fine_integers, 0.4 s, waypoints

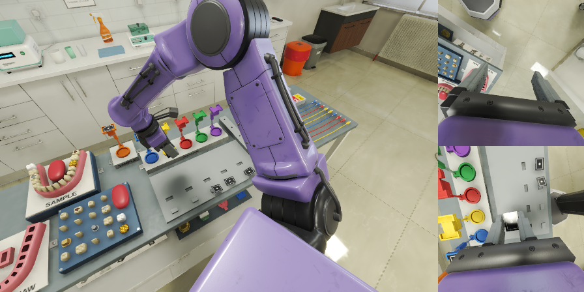R 476 -290 164, -18 -30 -94, -93 36 6, 30. L 379 448 343, 0 0 -100, 0 100 0, 94. Base. Head -53 48. Camera 97 -62 649, 40 -53 -75, -80 -61 0
47574,-29025,16398,16004,-23041,2108,3047,37941,44775,34279,5,31408,-2,9400,0,0,0,-9197,8454

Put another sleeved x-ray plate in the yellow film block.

57178,-32862,19574,15898,-23223,1697,2836,37972,44775,34261,7,31416,3,9400,-1,0,-3,-9193,8454
